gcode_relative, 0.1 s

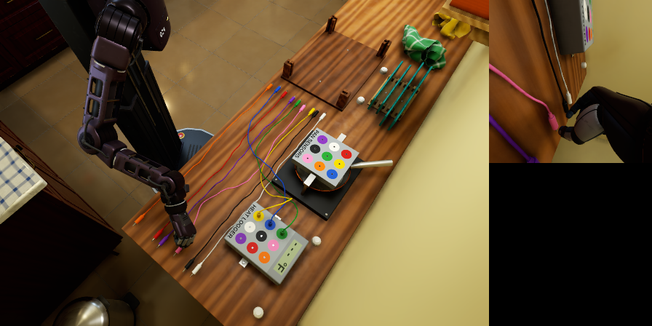R 242 -602 41, -34 -55 -77, 85 -53 0, 8, tips 13 25 105, 13 54 105, 6 36 62, -8 34 55, -18 33 50. Base. Camera 476 -764 942, -7 46 -89, 99 12 -2

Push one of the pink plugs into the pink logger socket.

G91 G1 X-0.7 Y-0.9 Z-7.1 A0.0 B0.0 C0.0 S7.7
